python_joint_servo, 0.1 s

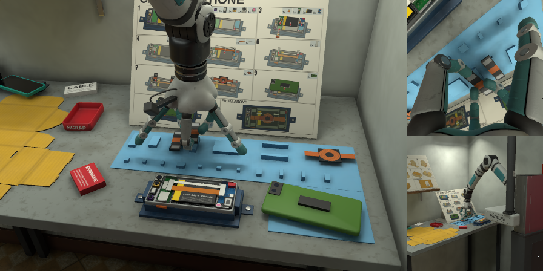R joints -1 45 92 5 42 -18, 649 28 33, 2 6 -100, 96 27 4, 33, tips 0 -23 132, 104 -33 137, 16 18 133, -17 20 133, -107 -35 134. Torso joints 689. Base. Camera 81 -281 485, 74 37 -57, 42 -91 -4
arm.servo_j([-0.021, 0.786, 1.605, 0.087, 0.729, -0.319])
arm.gripper.move(0.033)
arm.move_thumb(0.000, -0.023, 0.132)
arm.move_index(0.104, -0.033, 0.137)
arm.move_middle(0.016, 0.018, 0.133)
arm.move_ring(-0.017, 0.020, 0.133)
arm.move_little(-0.107, -0.035, 0.134)
torso.move(0.689)
base.move(0.000, 0.000, 0.000)

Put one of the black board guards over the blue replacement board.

arm.servo_j([-0.002, 0.727, 1.667, 0.075, 0.732, -0.317])
arm.gripper.move(0.030)
arm.move_thumb(0.000, -0.024, 0.131)
arm.move_middle(0.013, 0.017, 0.131)
arm.move_ring(-0.014, 0.020, 0.132)
